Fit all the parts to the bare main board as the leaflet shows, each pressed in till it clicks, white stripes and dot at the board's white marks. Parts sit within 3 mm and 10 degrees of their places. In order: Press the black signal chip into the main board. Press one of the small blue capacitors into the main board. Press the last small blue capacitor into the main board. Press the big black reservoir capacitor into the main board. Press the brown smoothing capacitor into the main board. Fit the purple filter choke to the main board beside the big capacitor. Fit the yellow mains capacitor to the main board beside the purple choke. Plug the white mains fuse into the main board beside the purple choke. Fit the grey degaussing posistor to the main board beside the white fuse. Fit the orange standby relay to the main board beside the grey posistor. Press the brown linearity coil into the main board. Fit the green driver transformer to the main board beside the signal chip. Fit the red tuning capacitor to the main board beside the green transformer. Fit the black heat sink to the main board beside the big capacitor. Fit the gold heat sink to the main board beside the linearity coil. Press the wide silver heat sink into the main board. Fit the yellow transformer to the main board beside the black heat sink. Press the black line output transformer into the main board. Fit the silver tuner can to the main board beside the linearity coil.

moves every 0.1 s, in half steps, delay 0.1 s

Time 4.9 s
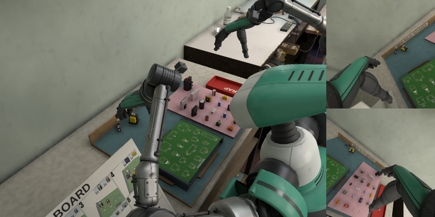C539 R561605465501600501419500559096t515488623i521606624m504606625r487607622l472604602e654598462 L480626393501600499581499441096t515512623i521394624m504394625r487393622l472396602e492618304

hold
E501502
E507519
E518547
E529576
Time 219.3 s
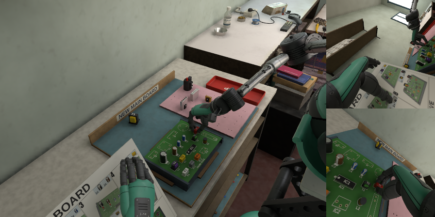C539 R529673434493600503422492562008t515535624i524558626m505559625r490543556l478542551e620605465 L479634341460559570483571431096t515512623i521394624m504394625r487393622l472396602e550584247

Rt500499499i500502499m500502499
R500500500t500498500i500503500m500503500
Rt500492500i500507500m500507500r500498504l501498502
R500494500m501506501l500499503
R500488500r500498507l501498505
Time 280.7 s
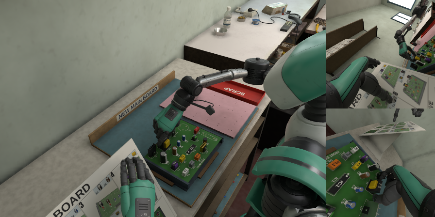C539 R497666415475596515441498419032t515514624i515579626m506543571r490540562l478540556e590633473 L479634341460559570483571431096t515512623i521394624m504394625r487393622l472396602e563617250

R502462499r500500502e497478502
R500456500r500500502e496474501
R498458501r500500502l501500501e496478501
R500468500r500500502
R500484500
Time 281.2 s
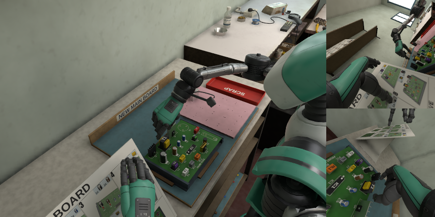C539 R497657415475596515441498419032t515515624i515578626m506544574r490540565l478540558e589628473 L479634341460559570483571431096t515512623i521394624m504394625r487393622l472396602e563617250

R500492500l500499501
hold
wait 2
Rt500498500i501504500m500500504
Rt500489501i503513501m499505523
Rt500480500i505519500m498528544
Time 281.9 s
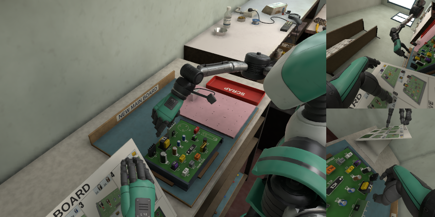C539 R497655415475596515441498419032t515514624i515579626m506544575r490540566l478539559e589627473 L479634341460559570483571431096t515512623i521394624m504394625r487393622l472396602e563617250

Rt500477498i506523498m497551544
Rt500483498i506515498m500552528
Rm503535508
Rm503519501
Ri501500500
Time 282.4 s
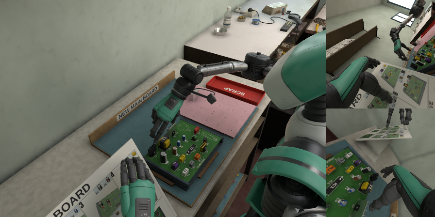C539 R497655415475596515441498419096t515489623i523606624m505597626r490540566l478539559e589627473 L479634341460559570483571431096t515512623i521394624m504394625r487393622l472396602e563617250

hold
hold
R502494506499504498500t500509501i500495501m500495500
R505488516499508498500t500515501i500490501m500489500
R509486536499516498500t500515501i500489501m500489500
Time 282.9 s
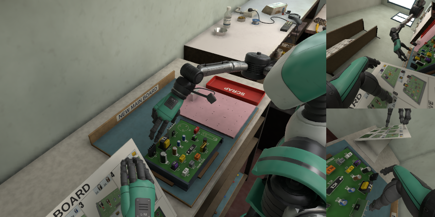C539 R497654416476596515440498420095t515493624i524601626m507604626r490540566l478539559e589627473 L479634341460559570483571431096t515512623i521394624m504394625r487393622l472396602e563617250

R515488554496524498500t500512500i500493499m500489500
R519492570495530496500t500506500i500493499m500488500
R522494581495534496500t500505500i500491499m500490500
R524496587495538496500t500513499i500496500m500496499r500500499
R525498588494538495500t500502500m500499500r500500501e554490522
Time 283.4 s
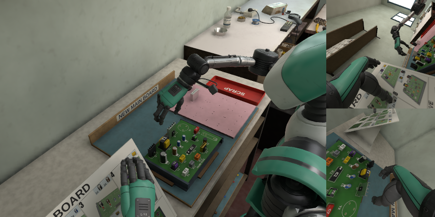C539 R502652433482597517422496437063t515508624i524586625m506586626r490540566l478539559e598626478 L479634341460559570483571431096t515512623i521394624m504394625r487393622l472396602e563617250

R525498588494538495500t500503500i500497500m500497500r500499500
R525498588495538496500t500495500i500497500m500498500r500500501
R525500588495538496500t500497500
R524500589493538498500
R524500589494538499500
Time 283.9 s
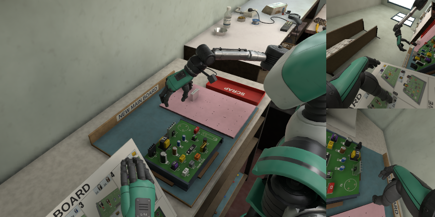C539 R508652453490598516407496465058t515511624i524584625m506584625r490540566l478539559e611625483 L479634341460559570483571431096t515512623i521394624m504394625r487393622l472396602e563617250

R525500588494538499500
R525498588494538499500e539492506
R525498588494538499500e536490505
R525498588494538499500e532492503
R525500588494538499500
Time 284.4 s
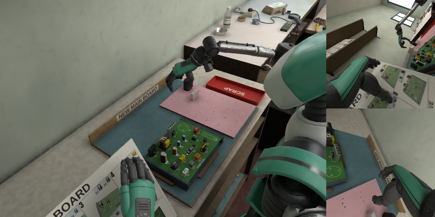C539 R516652478496599512400496502059t515510624i524584625m506584625r490540567l478539559e622624485 L479634341460559570483571431096t515512623i521394624m504394625r487393622l472396602e563617250

R525500588494538502500
R525502588494536502500
R526502590494536502500
R525506588494538502500
R523512582495536504500
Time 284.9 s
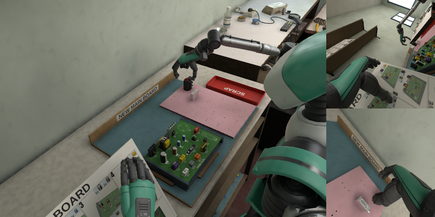C539 R522652501498600506406495535059t515510624i524584625m506584625r490540567l478539559e628624485 L479634341460559570483571431096t515512623i521394624m504394625r487393622l472396602e563617250

R522516573497532502500
R517522557497528502500
R512528540497522502500e506498501
R508528521498514501500e507500500
R504520509501508502500
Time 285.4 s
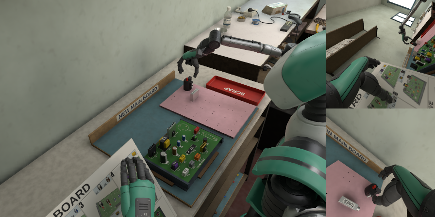C539 R527658516496600503418495557059t515510624i524584625m506584625r490540567l478539559e631625485 L479634341460559570483571431096t515512623i521394624m504394625r487393622l472396602e563617250

R501512502
hold
R499500498500500500500
hold
hold
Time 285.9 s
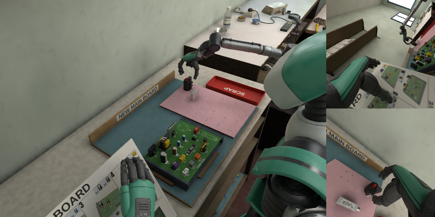C539 R527660517496600503420495559059t515510624i524584625m506584625r490540567l478539559e631625485 L479634341460559570483571431096t515512623i521394624m504394625r487393622l472396602e563617250

hold
R502510499t500503500i500499500m500499500r500500499
R502522499t501511500i500495500m500495500r500500498l501500499
R502536499t500504500i500498500m500498500r500500499l501500500
R502542499t501511499i500494499m500494499r500500498l500500499
R502544499t500495500i500501500m500501500r500500501l500500501
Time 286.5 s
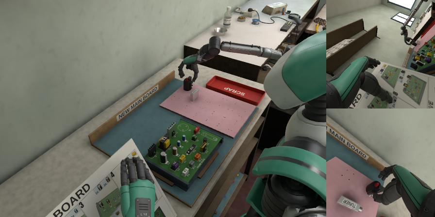C539 R527665517496600504420495559050t515516624i524581625m506581625r490540565l479539559e632626485 L479634341460559570483571431096t515512623i521394624m504394625r487393622l472396602e563617250

R500536500
R500526500
R499516498
hold
hold
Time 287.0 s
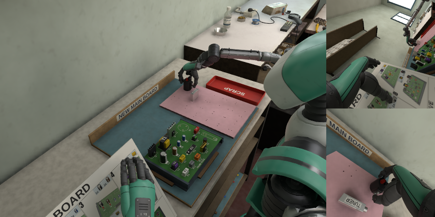C539 R527673516496600503420495559055t515512624i524582625m506582625r490540566l479539560e632629485 L479634341460559570483571431096t515512623i521394624m504394625r487393622l472396602e563617250

hold
Rt500506500i500495500m500495500
hold
Ri500495500m500495500
Rt500504500i500495500m500495500
Ri500498500m500499500
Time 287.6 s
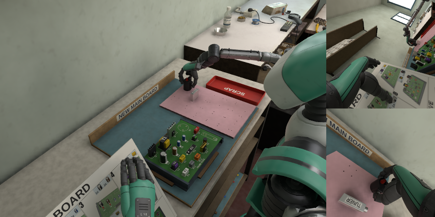C539 R527673516496600504420495559044t515518624i524576626m506576625r490540566l479539560e632629485 L479634341460559570483571431096t515512623i521394624m504394625r487393622l472396602e563617250

Rt500511498i499494499m500495499r500500498l500500498
R502500499t501522495i499490498m500490497r500500497l501500497
Rt502526493i499487497m499487496
Rt502522495i499489498m499489497r500500497l501501497
Rt502520495i499488498m500488497r500500497
Rt501518496i499489498m500490497l500500498
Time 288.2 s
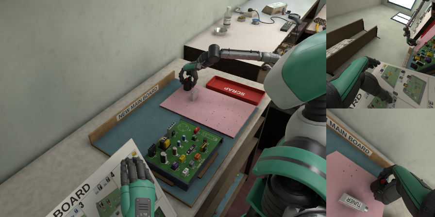C539 R527673516496600504420495559039t515521624i524574625m506575625r490540563l479539556e632629485 L479634341460559570483571431096t515512623i521394624m504394625r487393622l472396602e563617250

Rt501515497i499491498m500492498r500500497l500500498
Rt501512498i499493499m500493499l500500498
R500494500t501519496i499489498m500490498r500501497l500501498
R500486500t502527493i498485497m500486496l500501498
R500472497r500501498
R500458493t502529492i498485497m500485496r500501498
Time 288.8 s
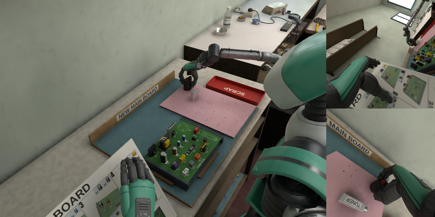C539 R527672516496600503420495559039t515520624i524573625m506574625r490541558l479540553e632629485 L479634341460559570483571431096t515512623i521394624m504394625r487393622l472396602e563617250

R497448480l500501499
R494444462
R491448437t503529491m499485495r499501499e497482502
R489460414e491484502
R488474400e486492501
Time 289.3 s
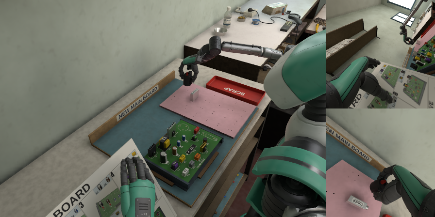C539 R526660509496600504420494559038t515520624i524573625m506574626r490542556l478542551e632626485 L479634341460559570483571431096t515512623i521394624m504394625r487393622l472396602e563617250

R486484391e478496501
R486494386499500498500
R485498385
R485498385
R487498385
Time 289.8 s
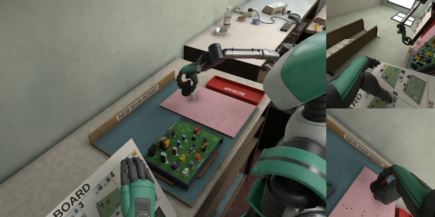C539 R522657481496600504420495559038t516521624i524573626m506574626r490542556l478542551e626625485 L479634341460559570483571431096t515512623i521394624m504394625r487393622l472396602e563618250

R487500388e442498493
R486502391
R488504400
R488508410
R491514427
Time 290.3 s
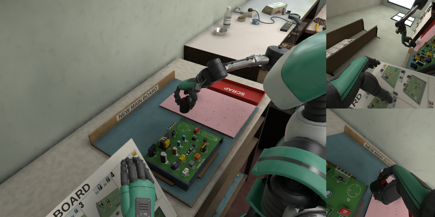C539 R519658453496600504420495560038t516521624i524573626m506574626r490542556l478542551e611626483 L479634341460559570483571431096t515512623i521394624m504394625r487393622l472396602e563617250

R493520443499498498500
R497524465
R500522483
R501516494e500502500
Re501496502
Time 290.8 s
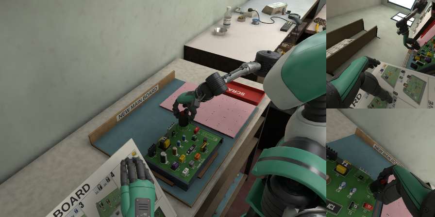C539 R517663440497600504419495559038t516521624i524573626m506574626r490542556l478542551e602629480 L479634341460559570483571431096t515512623i521394624m504394625r487393622l472396602e563617250

hold
hold
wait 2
R500500500
R500504500503502500500
R500506500504502499500
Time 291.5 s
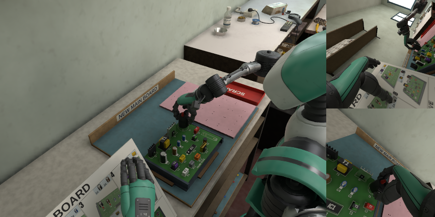C539 R517664440497600504419495559038t516521624i524573626m506574626r490542556l478542551e602628480 L479634341460559570483571431096t515512623i521394624m504394625r487393622l472396602e563618250

R500506500t501529492r500501500
R500504500503500498500
R500504500502500499500
R500502500
R501502502
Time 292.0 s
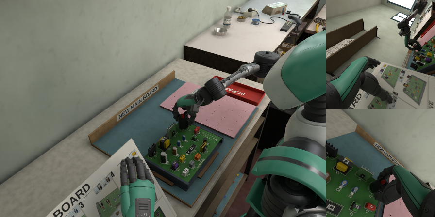C539 R517666440498600506420495559038t515520624i524573626m506574626r490543556l478542551e601629479 L479634341460559570483571431096t515512623i521394624m504394625r487393622l472396602e563618250

hold
hold
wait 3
R502504499t503533490i498483496m500483494
R502510499t503534489
R500512500i498482495
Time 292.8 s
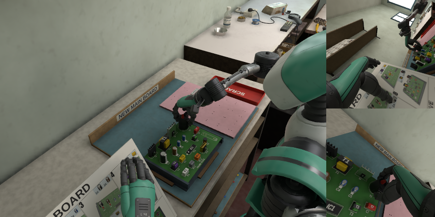C539 R517667440498600506420495559038t515520624i524573626m506574625r490543556l478542551e601629479 L479634341460559570483571431096t515512623i521394624m504394625r487393622l472396602e563618250

R500514500
R500518500
R500522500
R500524500
hold
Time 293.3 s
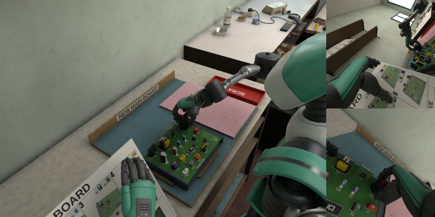C539 R517668440497600506420494559038t514520624i524572625m506573625r490543556l478542551e602630479 L480634341460559570483571431096t515512623i521394624m504394625r487393622l472396602e563617250

hold
R502512499
R502504499
R500498500
R502496499
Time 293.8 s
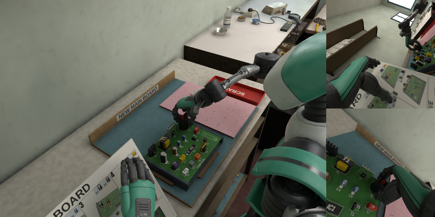C539 R517668440498600506420495560038t514520624i524572625m506573625r490543556l478542551e601630479 L479634341460559570483571431096t515512623i521394624m504394625r487393622l472396602e563618250

R502494499
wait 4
R502498499t502518496i499491498m500491497
R502500499t500501500i500499500m500499500
Rt500499500i500501500m500501500
R502502499t500498500i500501500m500501500
Rt500498500i500502500m500502500
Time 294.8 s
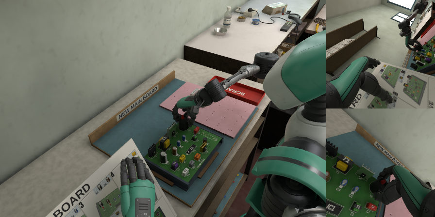C539 R517668440498600506420495560041t514519625i524574625m506575626r490543556l478542551e601630479 L479634341460559570483571431096t515512623i521394624m504394625r487393622l472396602e563618250

R500500500t500498500i500502500m500502500
R500498500t500492500i500508500m500508500r500499502l501498502
R500494500t500493500m500508500r500498506l501497503
R500488500t501495500i499505500m500504500r500499505l500498505
R500482500r500499503l500499504
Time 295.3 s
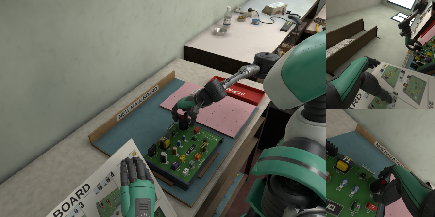C539 R517668440498600506420495559055t514512625i524581626m506582626r490542558l479540553e601630479 L479634341460559570483571431096t515512623i521394624m504394625r487393622l472396602e563618250

R500470500r500500502e498482501
R501460504t500501500r500500502l501500502e500476503
R508460524r500500502
R516472548r500500502l501500502
R522480573498500501500r500500502
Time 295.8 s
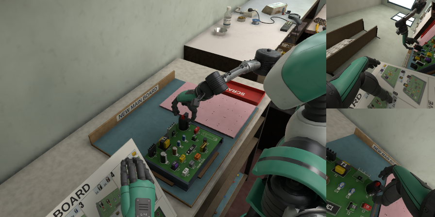C539 R517660442498600506420495559056t515511625i523582625m506583626r490541563l479539557e602626480 L479634341460559570483571431096t515512623i521394624m504394625r487393622l472396602e563617250

R525488588l500500502
R530494597r500499501
R530496602r500499501e582492514
R530500605498500501500e582490509
R530502605
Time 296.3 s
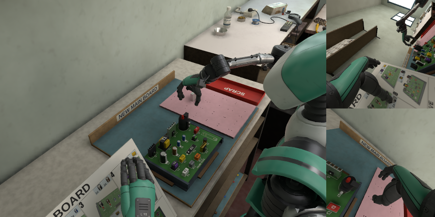C539 R524657464497600505420495559056t515511625i523582625m506583626r490540565l479539560e621625485 L479634341460559570483571431096t515512623i521394624m504394625r487393622l472396602e563618250

R529506600
R529510593
R525516581
R520522567498500501500
R514528549
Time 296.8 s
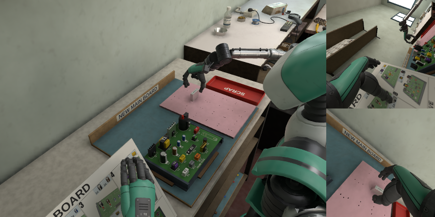C539 R532659489497600504420495559056t515511625i523582625m506583626r490540566l479539560e636625485 L479634341460559570483571431096t515512623i521394624m504394625r487393622l472396602e563618250

R511530534
R506530515
R502522506
R500512500
hold
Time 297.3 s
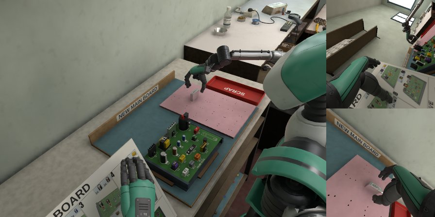C539 R534666496496600503420495559056t515511625i523582625m506583626r490540566l479539560e640627484 L479634341460559570483571431096t515512623i521394624m504394625r487393622l472396602e563618250

hold
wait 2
R502510499t500505500i500495500m500494500
R502520499500502503500t500511500i500489500m500488500
R500528500t500512500i500488500m500488500
R500528500t500510500i500493500m500494500
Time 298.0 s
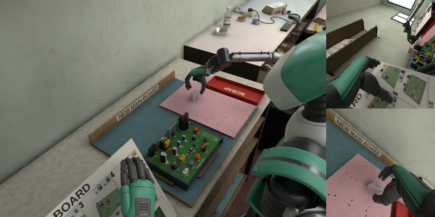C539 R534669496496600503420495560047t515516625i523578626m506577626r490540566l479539560e641627484 L479634341460559570483571431096t515512623i521394624m504394625r487393622l472396602e563618250

R500524500t500503500i500495500m500495500
R500516500i500499500m500499500
Rt500507498i500495499m500494498r500500499l500500499
Rt500502500i500498500m500499500r500500501l501500500
Rt500507499i500496500m500496499r500500499l500500499
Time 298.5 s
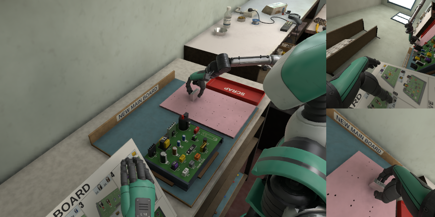C539 R534674496495600503420494560029t515524624i523569625m506568625r490540566l478539560e641629484 L479634341460559570483571431096t515512623i521394624m504394625r487393622l472396602e563618250

Rt500498501i500501501m500501501r500500501l501500500
Rt500501500i500498500m500498500
Rt500503501i500495500m500496501
Ri500494500m500495500
Rt500505500i500494500m500495500
Rt500504499i500498499m500498499
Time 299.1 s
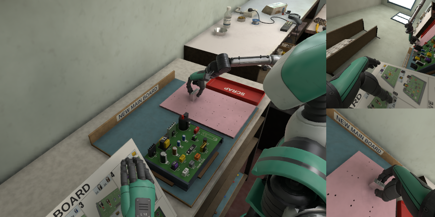C539 R534674496495600503420494560020t515529625i523564626m506564626r490540566l479539559e641629484 L479634341460559570483571431096t515512623i521394624m504394625r487393622l472396602e563618250

Rt501511497i499494498m500494498r500500498l500501499
Rt500503499i500498499m500499499r500500499l500501500
Rt500507498i500495499m500496499r500500499l500500499
Rt501513496i499492498m500494498r500500497l500500497
Rt501516495i499491498m500492497
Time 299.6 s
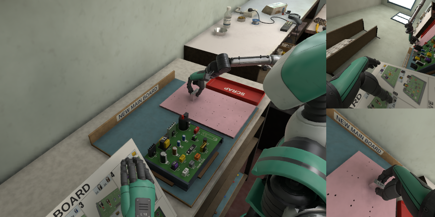C539 R534674496495600503420494560011t515534624i524560625m506560625r490540565l479539559e641629484 L479634341460559570483571431096t515512623i521394624m504394625r487393622l472396602e563618250

Rt501515495m500493497r500500497
Rt501516495r500500497l501501498
R500492500t503524490i497488495m499489495l501501498e498490501
R502482499t503526489i497487494m499488494r500500497l501501498
R502468496500510500500t503527488i497485494m499487494r500501497l500500498
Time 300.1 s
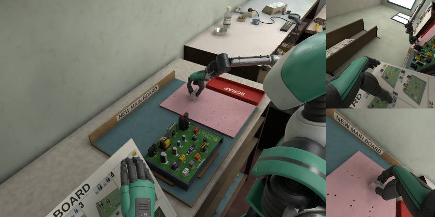C539 R534674496495600503420494560009t515535624i524558626m506559625r490540561l479540555e641628484 L479634341460559570483571431096t515512623i521394624m504394625r487393622l472396602e563618250

R502458489499520498500l500500498
R501454474499530498500t503526489r500501498l500500498
R503456460500534500500
R505466449502538499500
R506474444500538497500m499487494r499501499l500501499
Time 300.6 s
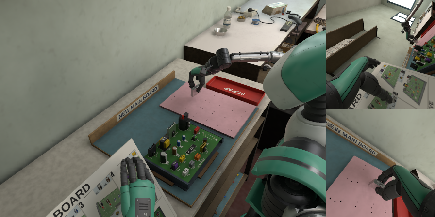C539 R534664492496600504433495574008t515535624i523558625m506559625r490541557l479540552e637626485 L479634341460559570483571431096t515512623i521394624m504394625r487393622l472396602e563618250

R504482438499538498500
R505488436499538498500
R505492436499538498500r500502499
R507496435499538498500e434498494
R506498434499538498500e432484493
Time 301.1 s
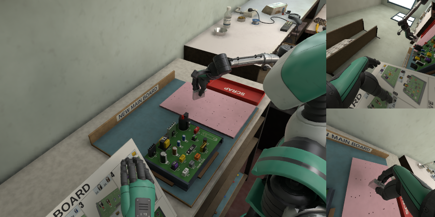C539 R536659476498600504462495592008t515535624i523558625m506559625r490542556l478541551e624627485 L479634341460559570483571431096t515512623i521394624m504394625r487393622l472396602e563618250

R506500434499538498500e433470490
R506502434499538498500e432438485
R506502434499538498500e437414482
R508500437499538498500e437406472
R506500438498540497500e437418465
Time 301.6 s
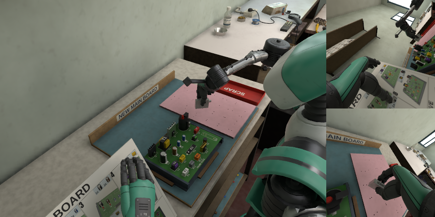C539 R537660459499600504494495600008t515535624i523558625m506559625r490543556l478541551e607615482 L479634341460559570483571431096t515512623i521394624m504394625r487393622l472396602e563617250

R508500440498540497500e439436461
R508502437499538498500e442448458
R508502437499538498500e442462456
R507504435499538498500e447464455
R507506435497538500500e453462453
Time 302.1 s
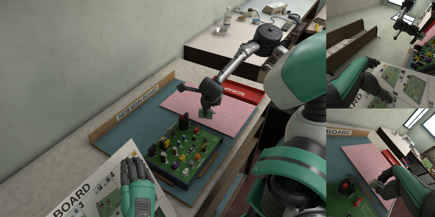C539 R539660443500600504528496596008t515535624i523558625m506559625r490543556l478541551e592599472 L479634341460559570483571431096t515512623i521394624m504394625r487393622l472396602e563617250

R507508435497536500500e457450442
R506514444497534500500e470400413
R506520458499530498500e480384393
R502514479500520500500e493416416
R501514492498510501500e495468459
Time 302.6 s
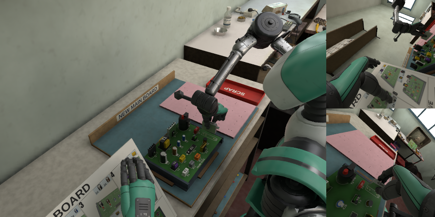C539 R540663428502600503556496582008t515535624i523558625m506559625r490543556l478541551e582580453 L479634341460559570483571431096t515512623i521394624m504394625r487393622l472396602e563618250

R500512500e496498491
R500502503e499500498
hold
hold
hold
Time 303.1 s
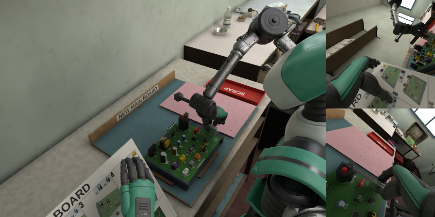C539 R540665428501600503560497580008t515535624i523558625m506559625r490543556l478541551e582576448 L479634341460559570483571431096t515512623i521394624m504394625r487393622l472396602e563617250

R500502500502500499500e494498489
R500504500506500498500e492492479
R500506497508498497500e488492474
R500506497506498498500
R499506498504500499500e493496483
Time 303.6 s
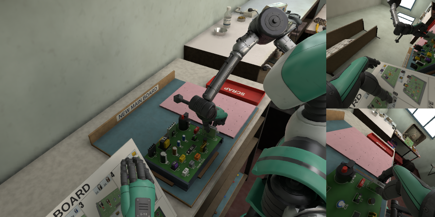C539 R540666427503600506560494580008t515535624i523558625m506559625r490543556l478541551e580575444 L479634341460559570483571431096t515512623i521394624m504394625r487393622l472396602e563617250

R500504500
R500502500
R500504500
hold
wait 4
R501500502
